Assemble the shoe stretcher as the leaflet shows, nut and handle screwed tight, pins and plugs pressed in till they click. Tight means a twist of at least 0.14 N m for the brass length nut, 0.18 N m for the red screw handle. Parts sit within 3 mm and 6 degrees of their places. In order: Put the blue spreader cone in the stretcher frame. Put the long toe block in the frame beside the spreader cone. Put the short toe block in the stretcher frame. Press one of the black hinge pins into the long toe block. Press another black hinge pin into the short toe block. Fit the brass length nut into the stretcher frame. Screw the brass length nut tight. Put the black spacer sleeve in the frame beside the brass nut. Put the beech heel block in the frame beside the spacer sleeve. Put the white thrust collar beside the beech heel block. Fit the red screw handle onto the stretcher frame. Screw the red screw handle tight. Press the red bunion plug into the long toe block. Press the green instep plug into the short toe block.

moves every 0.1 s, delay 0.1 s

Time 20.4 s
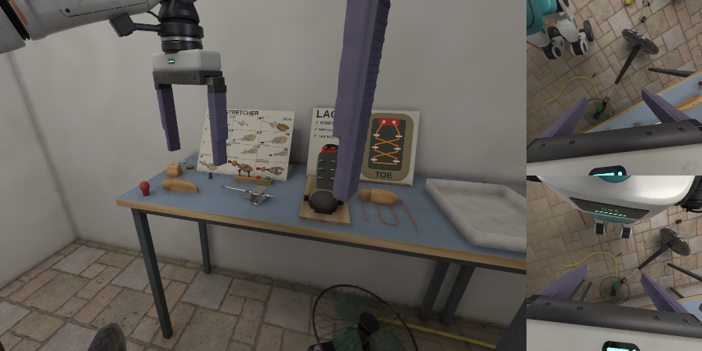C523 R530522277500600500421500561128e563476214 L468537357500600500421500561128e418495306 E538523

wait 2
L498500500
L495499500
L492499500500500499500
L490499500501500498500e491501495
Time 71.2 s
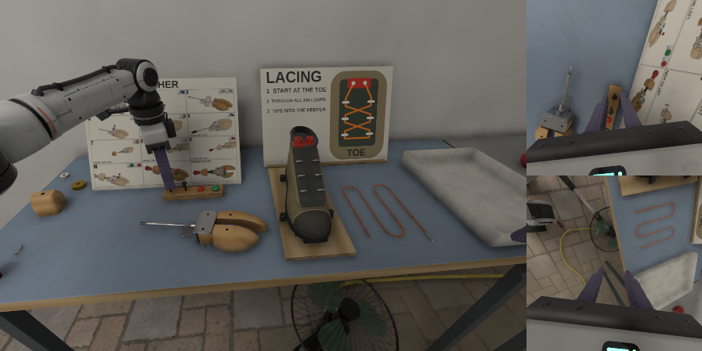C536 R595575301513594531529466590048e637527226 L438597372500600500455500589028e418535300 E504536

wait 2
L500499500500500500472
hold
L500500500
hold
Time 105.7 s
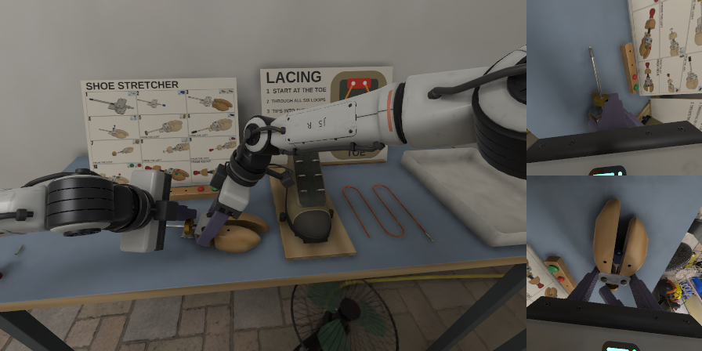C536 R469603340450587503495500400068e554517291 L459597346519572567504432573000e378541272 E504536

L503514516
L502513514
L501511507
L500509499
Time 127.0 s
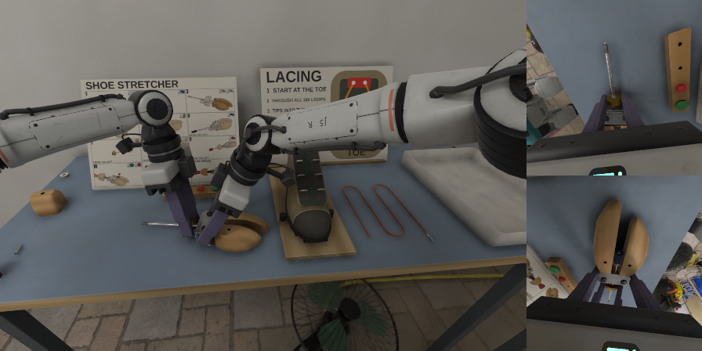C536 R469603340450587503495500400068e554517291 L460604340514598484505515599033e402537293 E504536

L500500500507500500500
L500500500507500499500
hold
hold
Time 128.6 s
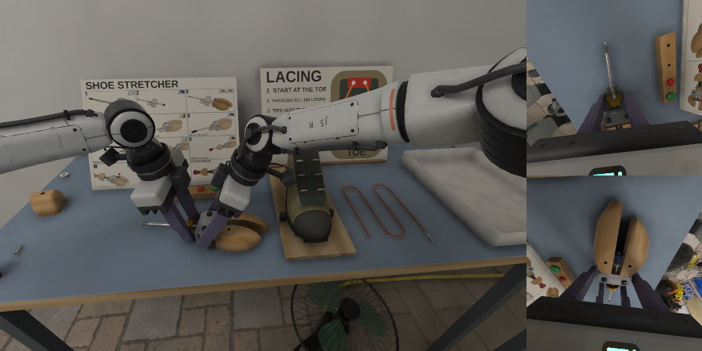C536 R469603340451587503495501400084e554517291 L460604340516598511505488599043e391536286 E504536

R499483500 L500500500
R501468500
R508461497501499498500
R516459494501497496500
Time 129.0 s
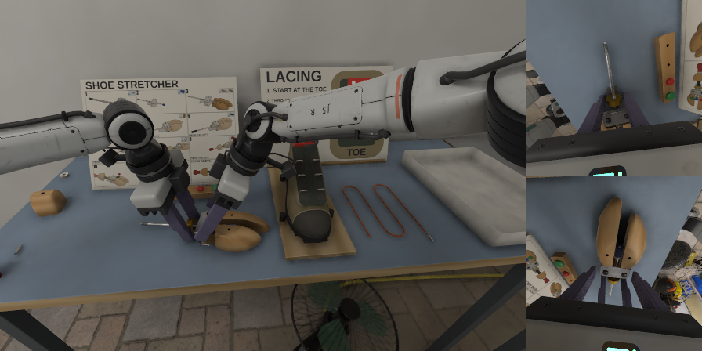C536 R469596340451587503494500400084e555513290 L460604340516598512505487599043e391536285 E504536

R527455491502495493500
R537454487502493491500
R544459485503493490500
R548468484503493489500
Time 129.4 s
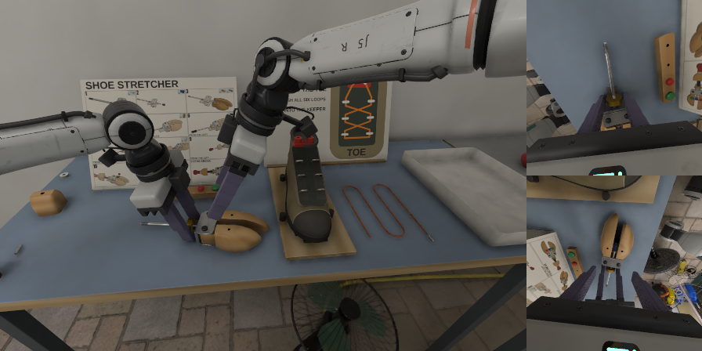C536 R480576336459591503502504400084e561499283 L460604341516598512505487599043e391536285 E504536

R554481483504493489500
R560493481504492490500e532477475
R563499480504493490500e540485476
R563501480505493490500e545494478
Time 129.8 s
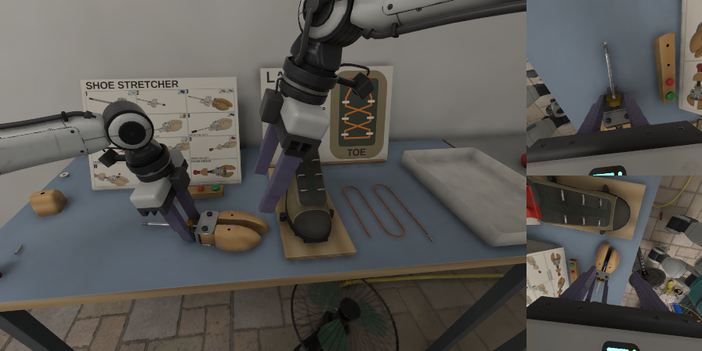C536 R504567329472596506513509401084e574488272 L460604340516598512505487599043e391536285 E504536

R564501480505493490500e547501478
R564501480504493489500e548506477
R564501480504493489500e548512477
R564501480505493489500e549519475
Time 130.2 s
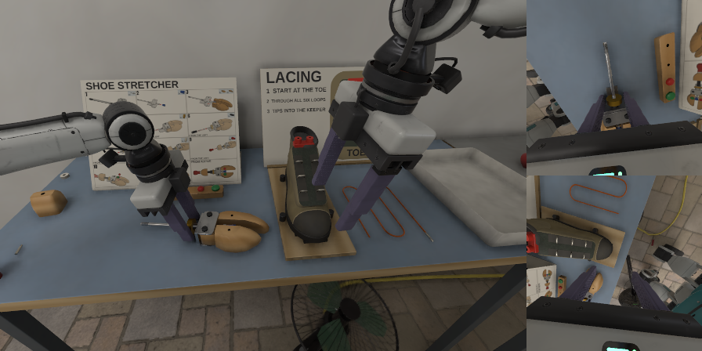C536 R531567320486598511525515404084e595487262 L460604341516598512505487599043e391536285 E504536

R564501480505493490500e548525473
R563501481505493490500e546529471
R563502481504493489500e542531469
R563504481504493489500e538537468
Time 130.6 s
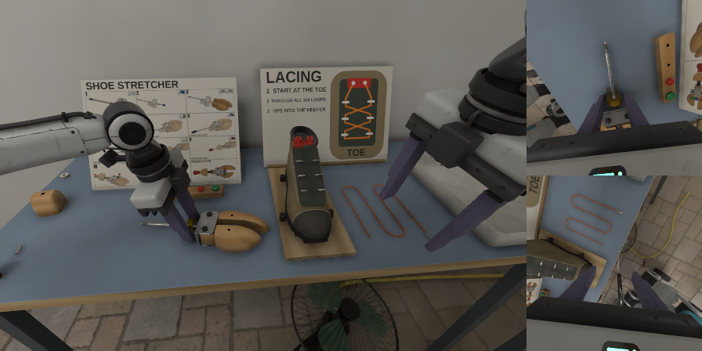C536 R559567312498598519537519409084e617498249 L460604340516598512505487599043e391536285 E504536

R562510481505493490500e536544464 L500500500
R558516483506494491500e531548462
R547516486505495492500e522546469
R534513490504496494500 L499498500
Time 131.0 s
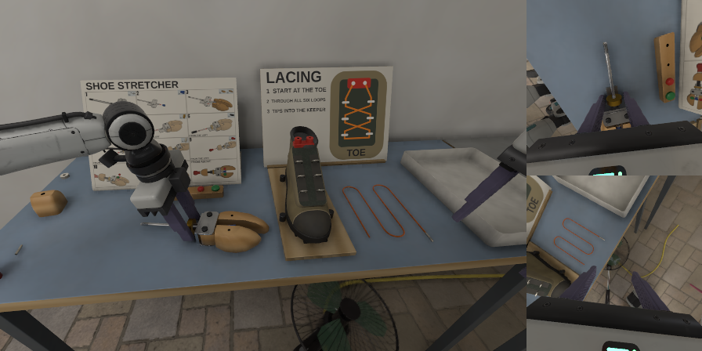C536 R585571304509596528549520415084e633517233 L460604341516598512505487599043e391536285 E504536

R519508494502498496500 L498485499e499490498
L496472497
R501501500499500499500 L491470497499496501500
L487476498498489502500
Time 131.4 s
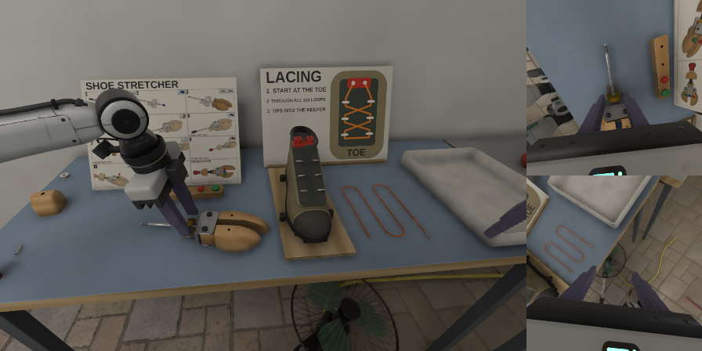C536 R595574301513594532553521418084e637527226 L459597340516598513505487599043e390533284 E504536

R500500500 L480485500497479504500
L474493500495471506500
L471497500495468507500
L472498500495470507500e502492500
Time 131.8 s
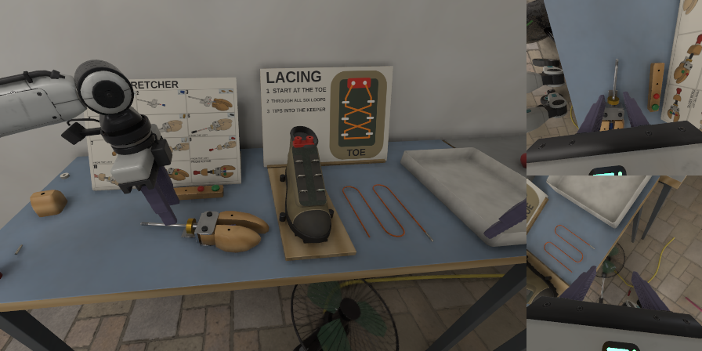C536 R595574301513594532553520418084e637527226 L451590339507599511476491597043e389529283 E504536

L482498500497481505500
hold
hold
hold
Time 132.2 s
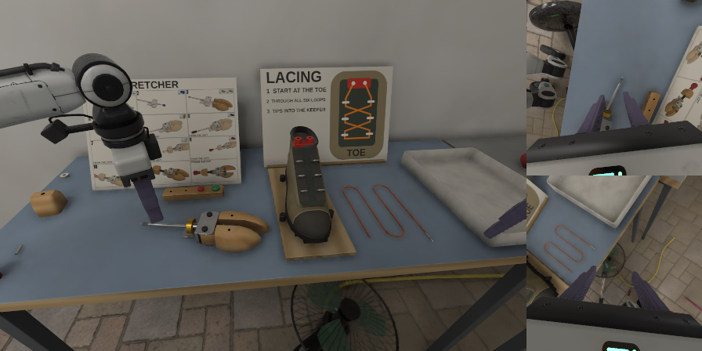C536 R595574301513594532553520418084e637527226 L443589339497600507450492586043e390527283 E504536

Le500496499
Le502487498
Le503482497
Le503481496
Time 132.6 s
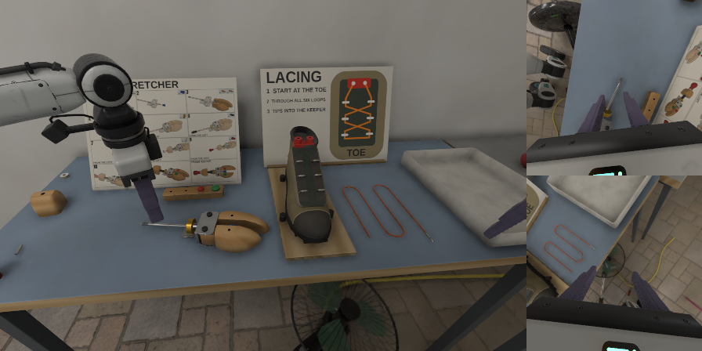C536 R595574301513594532553520418084e637527226 L443590339497600507450492586043e390525283 E504536

Le504481496
Le505480496
L498500499499497500500e505483497
L486499499497484503500e505487498
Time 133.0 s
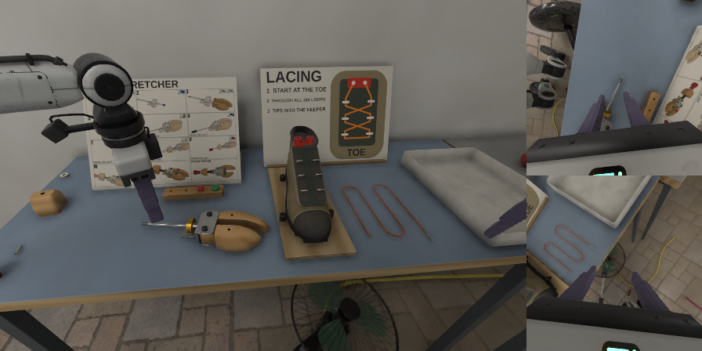C536 R595574301513594532553520418084e637527226 L443589339497600507450492586043e392516281 E504536

L475498499496472505500e505492500
L471497499495468507500
L471497498495467507500
L472497497494467506500
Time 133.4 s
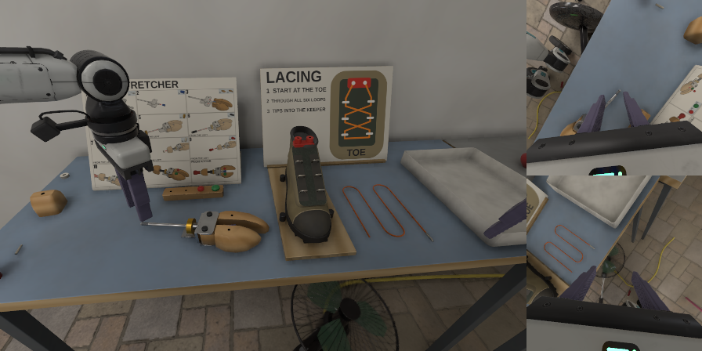C536 R595574301513594532553520418084e637527226 L434589339489599499424492564043e394512281 E504536

L472497497493467504500
L473497498493468501500e502502503
L475497497492468498500e500503502
L476496498492467497500
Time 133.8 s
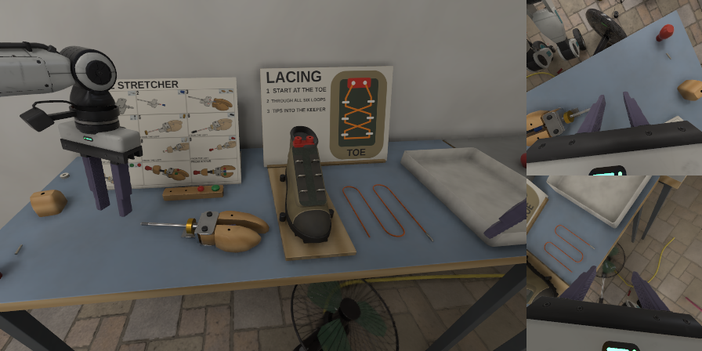C536 R595574301513594532553520418084e637527226 L422587338489598483402492520043e395513282 E504536

L476497498492467498500
L476497498492468498500
L477497499492468498500
L477497500492468498500
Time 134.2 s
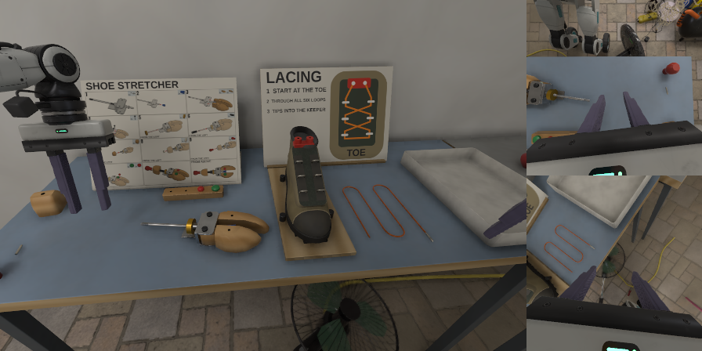C536 R595574301513594532553520418084e637527226 L411586337505595469405496470043e394517283 E504536

L477497500493468497500
L477496501494467496500
L477496502495467495500
L478497503497468494500
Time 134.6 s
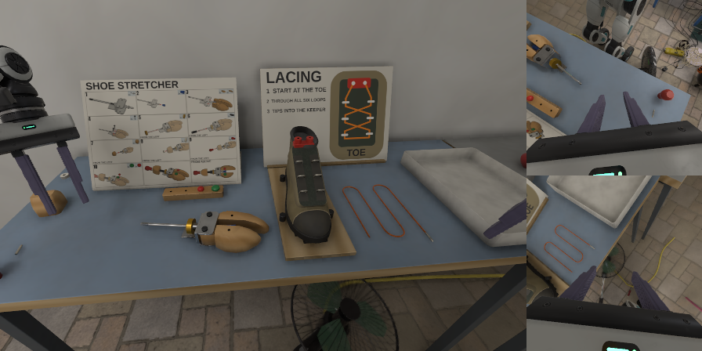C536 R595574301513594532553520418084e637527226 L401584337527590467431495428043e393523284 E504536

L478497504499468492500
L477496505500467492500
L476496506500467492500e479504479
L476496506501468492500e476501475
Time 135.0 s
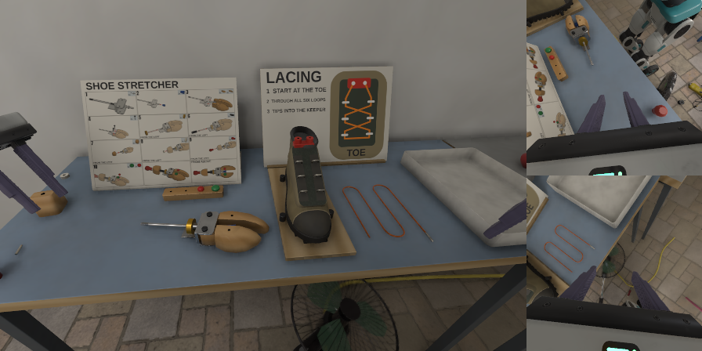C536 R595574301513594532553520418084e637527226 L391583338550585484474497404043e386528280 E504536

L475496507501468492500
L474495507501467491500
L473495507501467492500
L472496507502467493500
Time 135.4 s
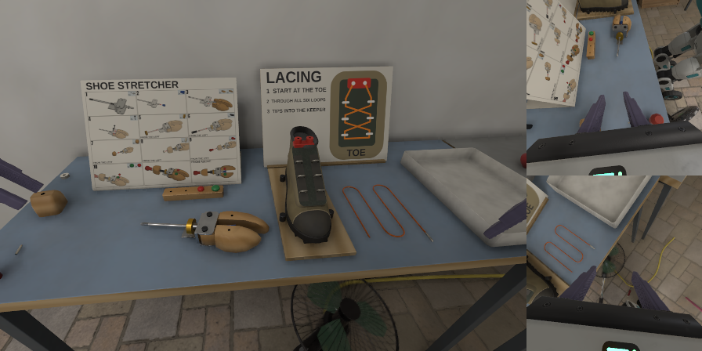C536 R595574301513594532553520418084e637527226 L380581341561578513523498403043e376529267 E504536

L471496507504467494500
L469496507506467495500
L469496507507467497500
L468496507508467498500
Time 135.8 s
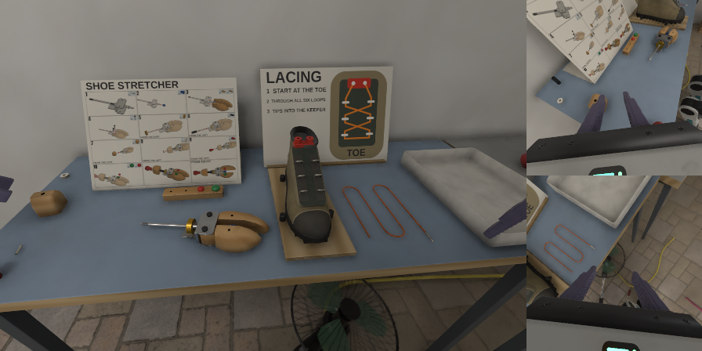C536 R595574301513594532553520418084e637527226 L367579344553570547567499426043e366535246 E504536

L467495506509467498500
L466495505509467498500e499530464
L466494505508467497500e502526471
L466495504508467497500e503519476
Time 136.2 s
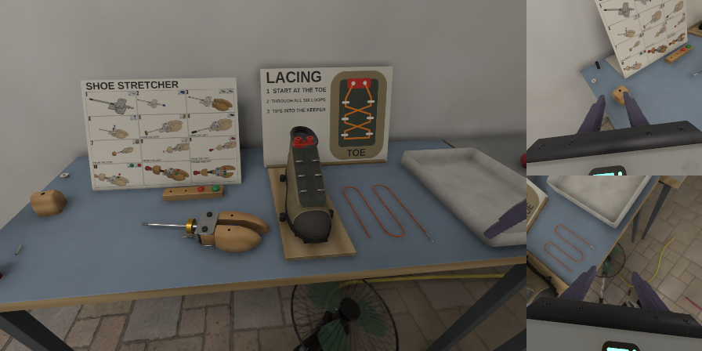C536 R595574301513594532553520418084e637527226 L352577347523562575595503468043e363548227 E504536

L467495501508470498500e503514482
L474496495505480499500e504520491
L485499494502491500500e507532502
L496501500501496500500e510540513
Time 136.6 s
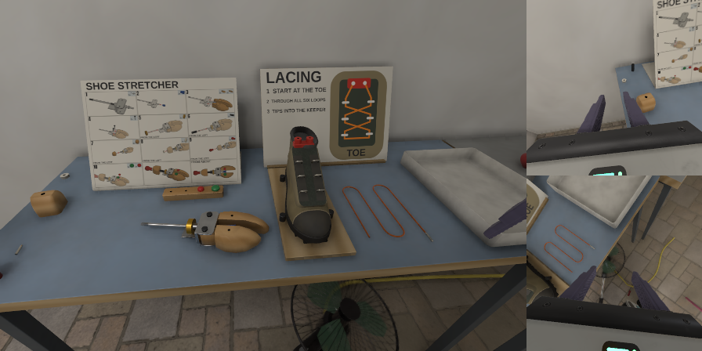C536 R595574301513594532553520418084e637527226 L339574347491553585600502509043e365557219 E504536

L502501506501497499500e510534519
L501500505e508523516
L497499501501498500500e507517511
L496500500501497500500e507516508
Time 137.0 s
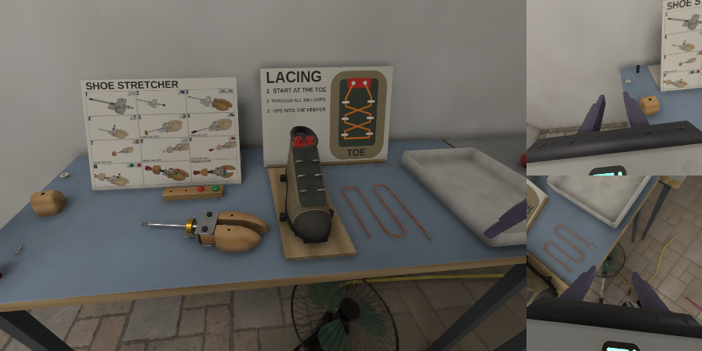C536 R595574301513594532553520418084e637527226 L338575347487552585599501514043e369571225 E504536

L498500500e505511507
L499499500500499500500
hold
hold
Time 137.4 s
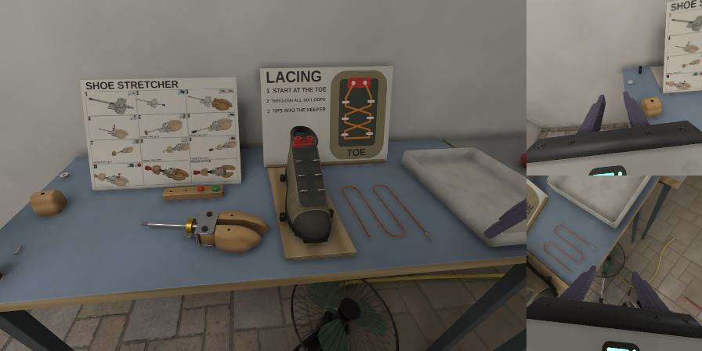C536 R595574301513594532553520418084e637527226 L337574347485551585599500517043e371575228 E504536

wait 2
L498501500
L496504498499500500500e498496497
L493506497498501499500e496491495
L490507496498501499500e494487495
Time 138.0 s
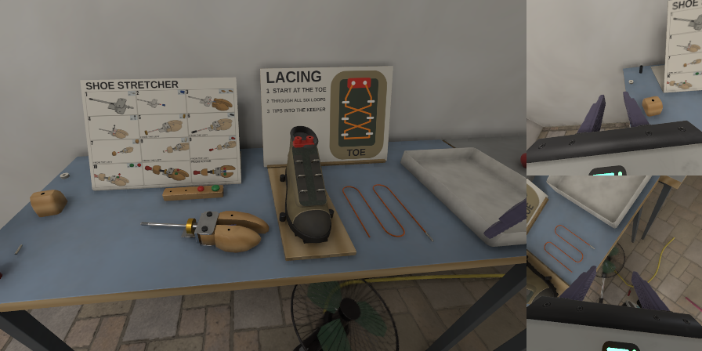C536 R595574301513594532553520418084e637527226 L336575347485551584598501517043e370575228 E504536

L487508495498501499500e493484493
L485508495497502499500e492479493
L482506496497502499500e492477496
L481505497498501499500e492475498
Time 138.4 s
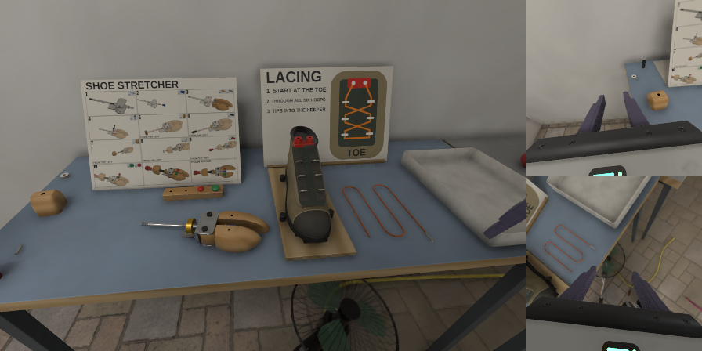C536 R595574301513594532553520418084e637527226 L330579345488555583599499515043e368568225 E504536

L480503498498500499500e493472499
L479500501e494471503
L479497505500499500500e495472507
L479496509e497474512
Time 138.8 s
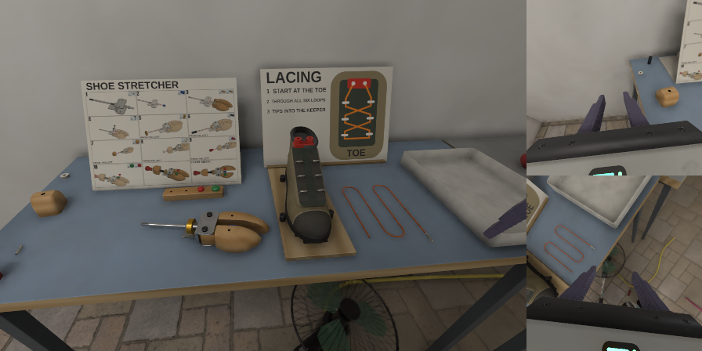C536 R595575301513594532553520418084e637527226 L322580344490557581599498514043e364556225 E504536

L481496513501498500500e497474517
L482496516502497501500e499478519
L484498518502497501500
L485498519503497501500
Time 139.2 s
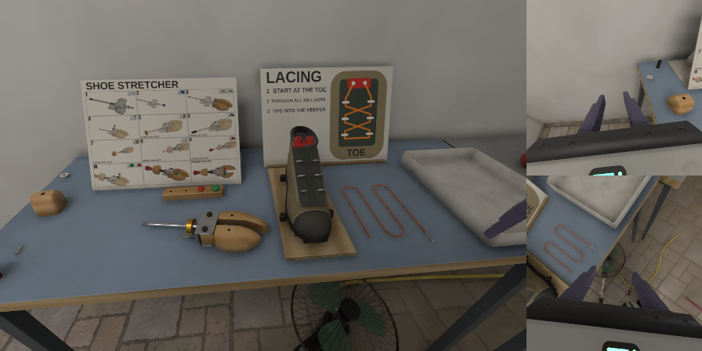C536 R595574301513594532553520418084e637527226 L313578350487556582599498516043e363544232 E504536

L487500519503497502500
Re501500500 L489503518502496502500e504495522
L491505517502496501500
L492508516502497501500
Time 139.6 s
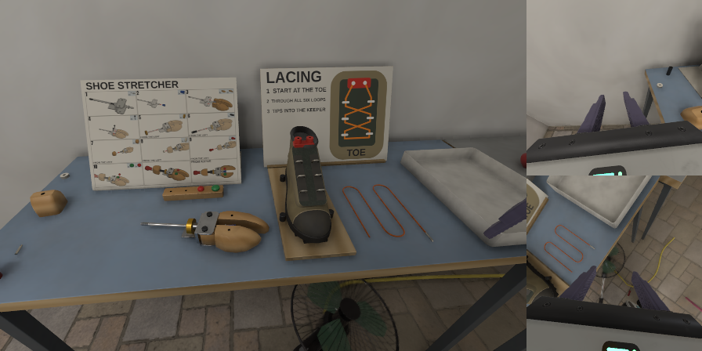C536 R595574301513594532553520418084e637527226 L307578358483552583598500521043e365539242 E504536

L494506513502497501500
L495506509
L496505506501498501500
hold
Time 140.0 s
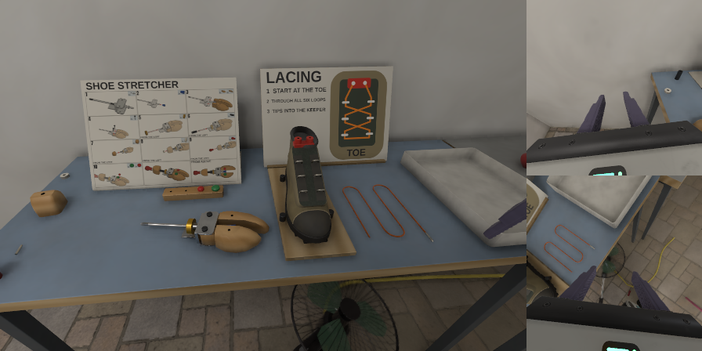C536 R595575301513594532553520418084e637527226 L305581364479550584597500524043e367540250 E504536

L500501501
hold
hold
hold
B500500499
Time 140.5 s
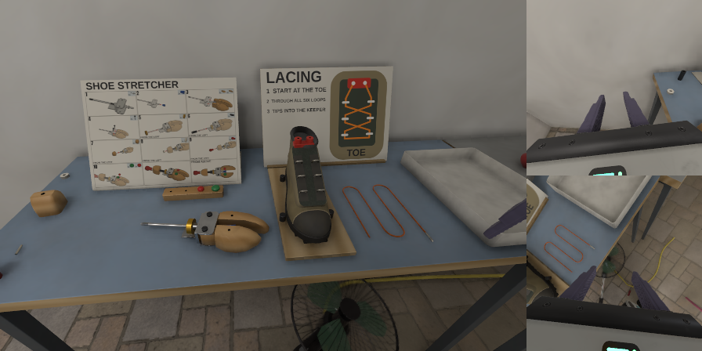C536 R595574301513594532553520418084e637527226 L304582365478550584597500526043e367540250 E504536

B500500490
B500500474
R501501499 L502499502 B500500457
B500500444
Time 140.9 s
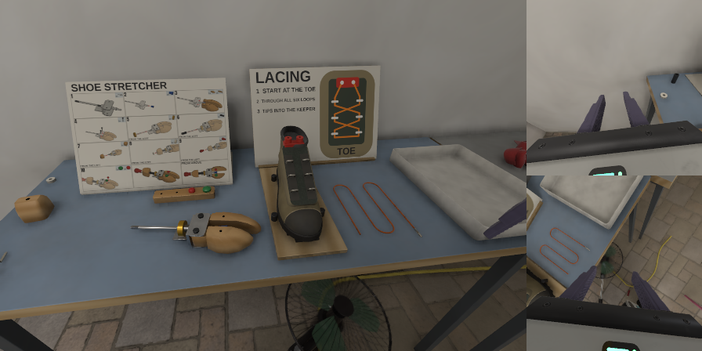C536 R595574301513594532553520418084e637527229 L304582365478550584597500525043e366540248 E504536

R501500499 L501500502 B500500439
B500500441
B500500449
L499500499 B500500462
